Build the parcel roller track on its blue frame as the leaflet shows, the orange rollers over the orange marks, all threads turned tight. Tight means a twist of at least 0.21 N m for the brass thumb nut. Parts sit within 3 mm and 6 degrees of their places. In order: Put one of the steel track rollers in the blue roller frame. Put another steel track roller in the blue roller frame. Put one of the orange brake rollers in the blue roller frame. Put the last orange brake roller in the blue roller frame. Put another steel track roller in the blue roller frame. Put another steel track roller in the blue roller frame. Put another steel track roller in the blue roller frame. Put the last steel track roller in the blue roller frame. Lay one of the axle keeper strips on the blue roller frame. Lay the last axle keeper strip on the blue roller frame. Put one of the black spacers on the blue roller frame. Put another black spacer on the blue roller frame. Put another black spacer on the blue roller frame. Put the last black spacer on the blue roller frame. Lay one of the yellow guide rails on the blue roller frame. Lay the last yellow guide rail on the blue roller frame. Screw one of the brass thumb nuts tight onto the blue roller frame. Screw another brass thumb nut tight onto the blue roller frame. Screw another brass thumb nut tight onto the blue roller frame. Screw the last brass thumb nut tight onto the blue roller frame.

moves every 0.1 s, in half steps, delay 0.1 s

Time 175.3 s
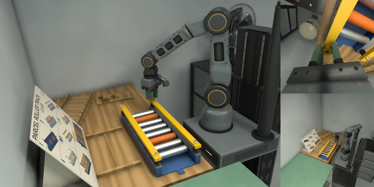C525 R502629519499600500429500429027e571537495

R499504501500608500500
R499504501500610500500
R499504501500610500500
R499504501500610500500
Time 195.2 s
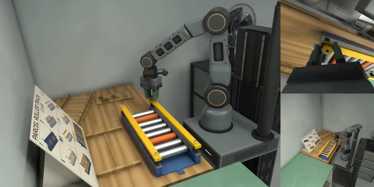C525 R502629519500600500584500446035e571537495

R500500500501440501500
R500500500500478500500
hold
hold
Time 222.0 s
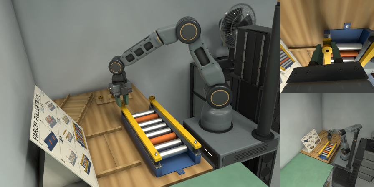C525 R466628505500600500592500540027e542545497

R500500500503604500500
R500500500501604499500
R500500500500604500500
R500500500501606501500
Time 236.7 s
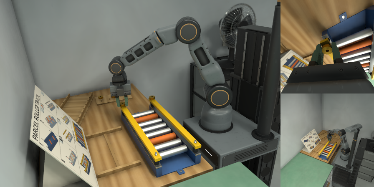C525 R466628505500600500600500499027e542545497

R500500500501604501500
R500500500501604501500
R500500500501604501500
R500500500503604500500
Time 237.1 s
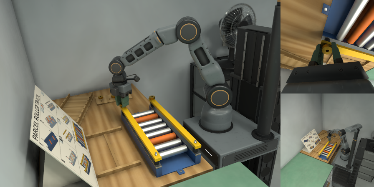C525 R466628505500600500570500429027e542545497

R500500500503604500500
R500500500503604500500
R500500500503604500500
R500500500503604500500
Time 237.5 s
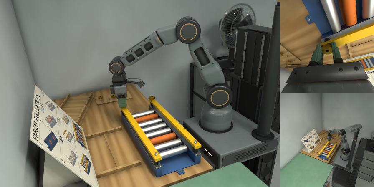C525 R466628505500600500500500400027e542545497

R500500500503604500500
R500500500501606499500
R500500500501606499500
R500500500501604499500
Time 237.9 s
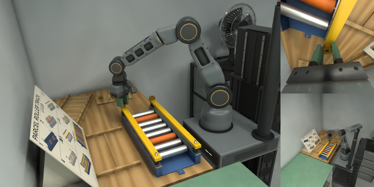C525 R466629505500600499429499429027e542545497

R500500500501604499500
R500500500501604499500
R500500500501604499500
R500500500501604499500
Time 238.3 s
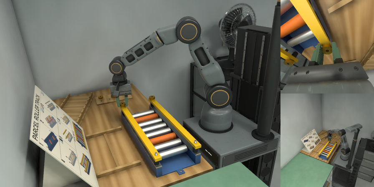C525 R466629505499600499400499500027e542545497

R500500500501604499500
R500500500501604499500
R500500500501604499500
R500500500501604499500
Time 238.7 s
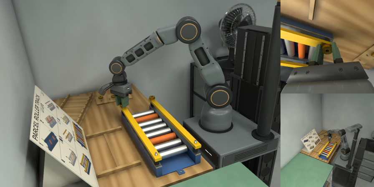C525 R466629505499600500429500571027e542545497

R500500500501598499500
R500500500501562499500
hold
hold
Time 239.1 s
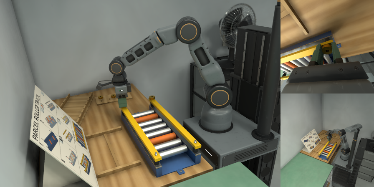C525 R466629505499600500487500599027e542545497

hold
R500498500500500500510
R500498500500500500508
hold
R500500500
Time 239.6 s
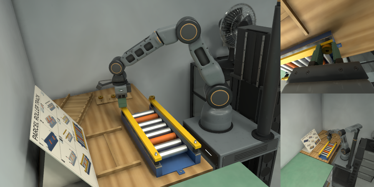C525 R466629505499600500488500599032e542545497

R500500500500478500500
R500500500500436500500
R500500500499406499500
R500500500499396499500
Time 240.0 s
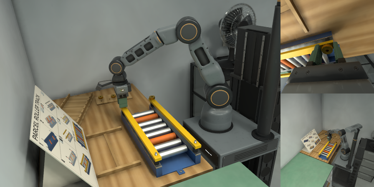C525 R466628505499600500467500594035e542545497

R500500500500396500500
R500500500500396500500
R500500500500396500500
R500500500499396501500
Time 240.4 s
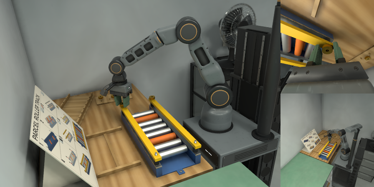C525 R466628505500600500410500543035e542545497

R500500500497396500500
R500500500499396499500
R499500501500396500500
R500500500500396500500
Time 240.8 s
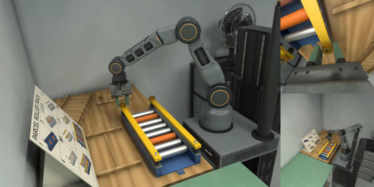C525 R466629505500600500406500467035e542545497

R501500501500396500500
R500500500500396500500
R500500500500396500500
R500500500499396499500
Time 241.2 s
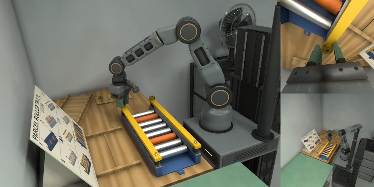C525 R466629505500600500457500410035e542545497

R500500500499396499500
R500500500499396501500
R500500500499396501500
R500500500500396500500
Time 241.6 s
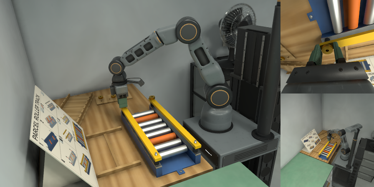C525 R466629505500600500533500406035e542545497

R500500500500396500500
R500500500500394500500
R500500500500396500500
R500500500499396499500
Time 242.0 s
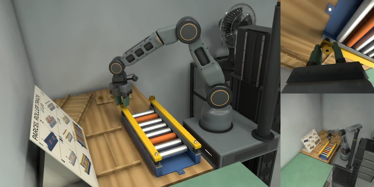C525 R466629505500600500590500457035e542545497

R500500500499420499500
R500500500500460500500
hold
hold
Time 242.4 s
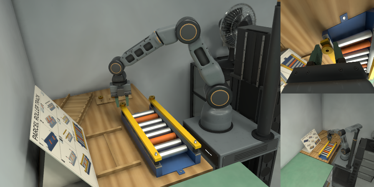C525 R466629505500600500599500512035e542545497

hold
R500500500500502500465
hold
R500500500500500500500
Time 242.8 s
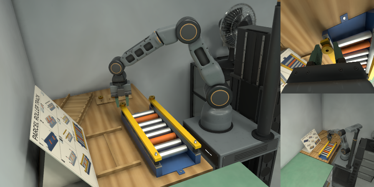C525 R466629505500600500599500512035e542545497

hold
hold
hold
R500500500500524500500
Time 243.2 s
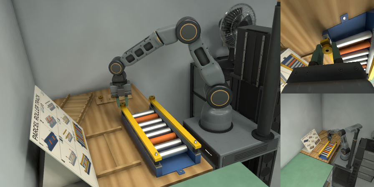C525 R466629505500600500599500512027e542545497

R500500500500568500500
R500500500500598500500
R501500501500608500500
R501500501503610500500
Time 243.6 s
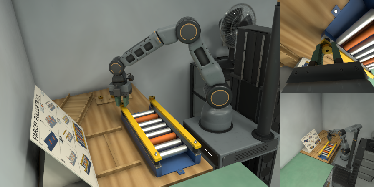C525 R466629505500600500592500460027e542545497

R501500501503608500500
R500500500501608499500
R500500500500608500500
R500500500503608500500
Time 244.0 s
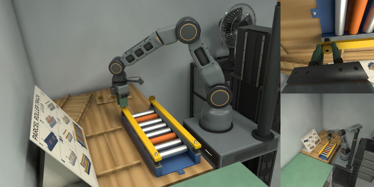C525 R466629505500600500533500406027e542545497

R501500499503608500500
R501500499501608499500
R501500499501610499500
R501500499501610499500
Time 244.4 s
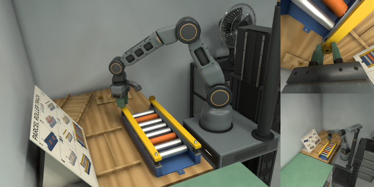C525 R466629505500600500454499411027e542545497

R501500499501608499500
R500500500501608499500
R500500500501610499500
R500500500501608499500
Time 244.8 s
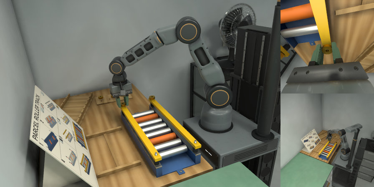C525 R466629505499600499404499473027e542545497

R500500500501608499500
R500500500501608499500
R500500500501610499500
R500500500501586499500
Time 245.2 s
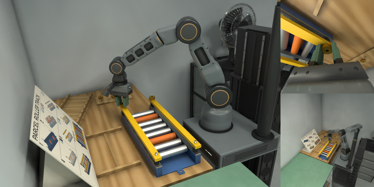C525 R466629505499600500414499552027e542545497

R500500500501542499500
hold
hold
R500500500500504500510
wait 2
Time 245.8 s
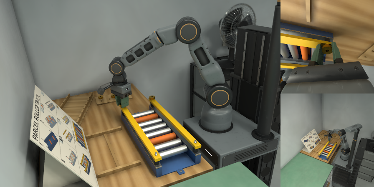C525 R466629505500600500432500573027e542545497

hold
hold
hold
R500496500
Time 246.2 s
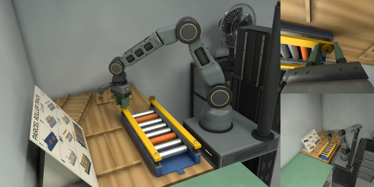C525 R466629505500600500433500574037e542545497

R498476504500496500500
R494458514500488500500
R486458546500466500500
R477468577499440499500
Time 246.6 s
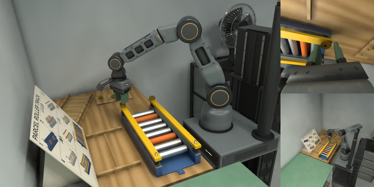C525 R465623508500600500427500569037e543544498

R470480597499426499500
R467488602500418500500
R466494607499416501500
R467500608499416501500
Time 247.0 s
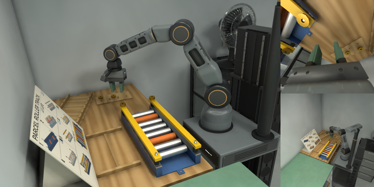C525 R458618529500600500402500519037e537548504

R467506608500416500500
R467512605500416500500
R467524605500416500500
R469540604501418501500
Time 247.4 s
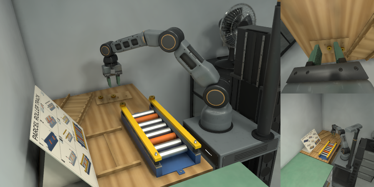C525 R451620552500600499409500458037e528557515

R473564588501430501500
R478582567501444501500
R486582541501464501500
R492570518500484500500
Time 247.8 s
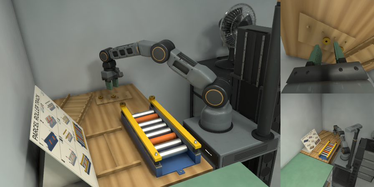C525 R446634570500600500439500420037e518573527

R497540503
hold
R501498499501500501500
R500500500
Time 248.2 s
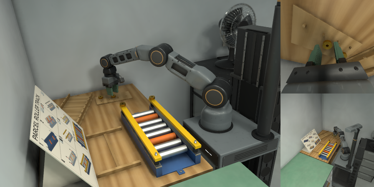C525 R445641571500600500443500418037e516578529

hold
R500502500
R500512500
R499526499
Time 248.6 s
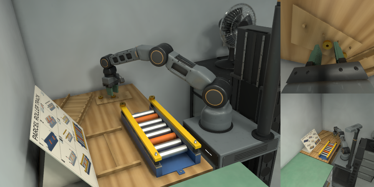C525 R445642571500600500443500418037e516577529

R499530499
R500522500
R500512500
R500504500
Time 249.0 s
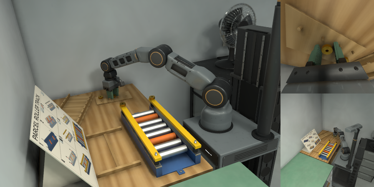C525 R445647571500600500443500418037e516579529

hold
hold
R500500500500500500463
hold
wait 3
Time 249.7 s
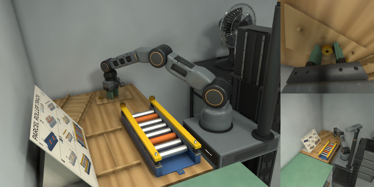C525 R445648571500600500443500418034e516579529

hold
hold
hold
R500486500500498500500
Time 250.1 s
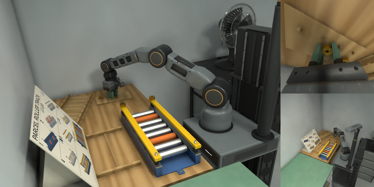C525 R445648571500600500443500418027e516579529

R500462497
R508436482500486500500
R515420458500466500500
R523420429500446500500
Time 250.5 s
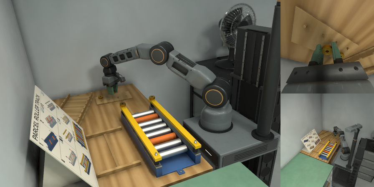C525 R446638569500600500450500414027e517575528

R532434406499428499500
R537450394499418499500
R537462391497414500500
R537472388497414500500
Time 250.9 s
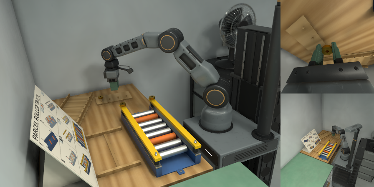C525 R453625548500600500502500400027e527558516

R539478386500412500500
R539484386500412500500
R539486386499412499500
R539490389499412499500
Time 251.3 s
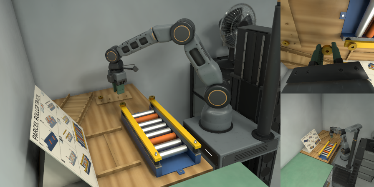C525 R461620524499600500563501422027e538547504

R539494386497412500500
R539496386499414501500
R539498386500412500500
R539498386500412500500
